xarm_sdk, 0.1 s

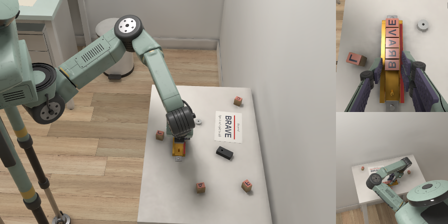R 643 -145 45, 20 48 -85, 93 -38 0, 33. Base. Camera 313 -937 1052, 24 65 -72, 94 -34 0
arm.set_servo_cartesian([643.0, -145.4, 45.4, -179.9, -31.5, 67.7])
arm.set_gripper_position(237)
base.move(0.0, 0.0, 0.0)

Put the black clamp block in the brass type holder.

arm.set_servo_cartesian([646.0, -147.2, 69.3, -178.8, -31.2, 65.1])
base.move(-0.1, -0.1, 0.0)
